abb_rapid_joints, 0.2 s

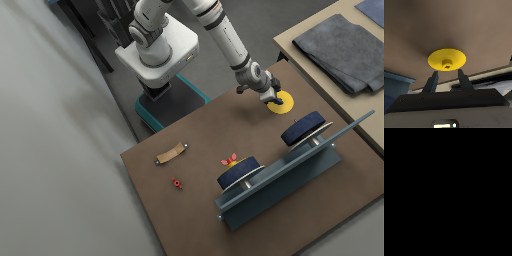R joints -9 30 111 74 24 76, 641 174 872, 42 45 -79, -73 68 0, 48. Torso joints 420. Camera 804 -323 1729, -34 18 -92, 69 71 -12
MoveAbsJ [-8.6,30.4,111.4,73.6,23.5,75.5], vmax, fine, tool0;
g_MoveTo 47.8;
Set_torso [420.5];

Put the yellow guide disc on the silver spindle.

MoveAbsJ [-9.1,32.0,110.9,76.2,22.8,73.2], vmax, fine, tool0;
